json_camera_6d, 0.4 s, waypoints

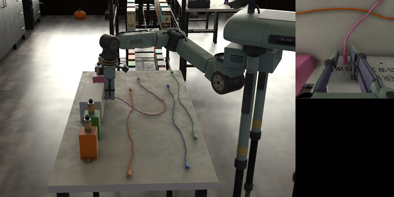R -175 -19 1885, -3 91 40, 6 41 -91, 30. Base. Camera 793, 0 -92 -40
{"arm": {"position": [-0.175, -0.019, 1.885], "rotation": [0.998, 0.008, 0.067, 0.058, 0.406, -0.912], "gripper": 0.030}, "base": [0.000, 0.000, 0.000]}

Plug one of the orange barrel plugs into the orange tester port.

{"arm": {"position": [-0.156, -0.040, 1.870], "rotation": [0.998, 0.017, 0.066, 0.054, 0.406, -0.912], "gripper": 0.030}, "base": [0.000, 0.000, 0.000]}
